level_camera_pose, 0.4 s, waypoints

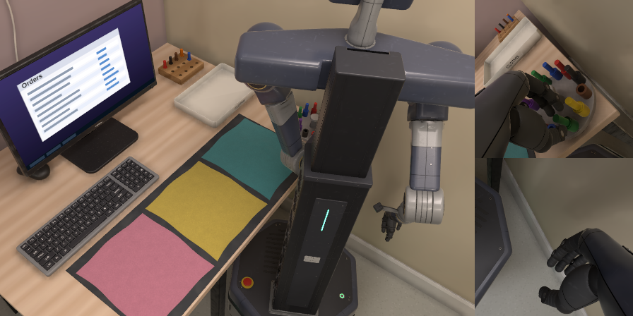R 589 1340 855, -4 96 -29, 12 30 95, 30, tips 15 24 125, 21 69 125, 4 69 125, -12 70 122, -28 72 109. L 373 1054 1124, -5 100 3, 70 6 -71, 19, tips 15 -30 124, 24 -63 126, 6 -64 126, -10 -41 65, -22 -39 59. Base. Camera 1843, 3 74 67, 100 -4 0
R647835464496596471512530595030t500500500i500500500m500500500r500500500l500500500 L593764531495600503570506429019t500500500i500500500m500500500r500500500l500500500 B500500500

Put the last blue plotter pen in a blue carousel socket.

Rm500500501r500501500l501500500 L588755534495600503570506429019t500501500i500499500r500501501
